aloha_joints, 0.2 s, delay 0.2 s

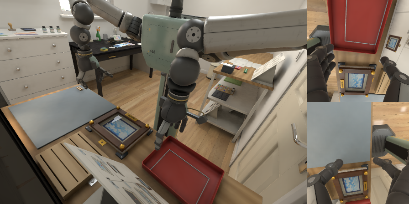R joints 125 42 -120 125 -73 23 -12, 415 -209 145, -11 -1 -99, -99 -1 11, 65, tips 0 -42 140, 23 102 129, 0 41 142, -23 102 129. L joints 126 53 -122 124 -76 16 -22, 443 272 143, 1 0 -100, 100 1 1, 105, tips 0 62 145, 23 -60 147, 0 -61 146, -23 -60 147. Torso joints 689. Base. Camera 763 404 498, -69 -46 -56, -60 79 11
[2.205, 0.925, -2.134, 2.167, -1.325, 0.271, -0.392, 0.83, 0.000, 0.062, 0.145, 0.023, -0.060, 0.147, 0.000, -0.061, 0.146, -0.023, -0.060, 0.147, 2.180, 0.737, -2.098, 2.177, -1.275, 0.409, -0.216, 0.52, 0.000, -0.042, 0.140, 0.023, 0.102, 0.129, 0.000, 0.041, 0.142, -0.023, 0.102, 0.129, 0.689, 0.000, 0.000, 0.000]

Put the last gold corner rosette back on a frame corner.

done
